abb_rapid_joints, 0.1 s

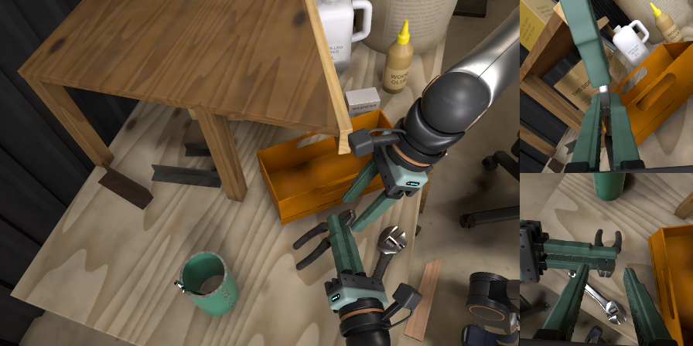R joints 120 6 -103 71 -73 69 39, 542 54 238, 37 23 -90, 44 -90 -5, 42. L joints 62 49 -64 95 -38 25 -107, 563 66 201, 44 -90 -5, -73 -32 -60, 9. Torso joints 326. Camera 519 357 797, 28 -49 -83, -94 -33 -12
T_ROB_R: MoveAbsJ [119.9,5.7,-102.9,70.7,-72.5,69.2,38.9], vmax, fine, tool0;
T_ROB_R: g_MoveTo 42.4;
T_ROB_L: MoveAbsJ [61.8,48.9,-63.9,94.9,-37.6,24.7,-106.7], vmax, fine, tool0;
T_ROB_L: g_MoveTo 9.1;
Set_torso [325.9];

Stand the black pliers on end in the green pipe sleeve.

T_ROB_R: MoveAbsJ [122.8,9.4,-101.5,74.9,-71.2,71.5,39.5], vmax, fine, tool0;
T_ROB_L: MoveAbsJ [62.7,48.9,-64.5,94.5,-37.7,22.3,-104.5], vmax, fine, tool0;
T_ROB_L: g_MoveTo 0.3;
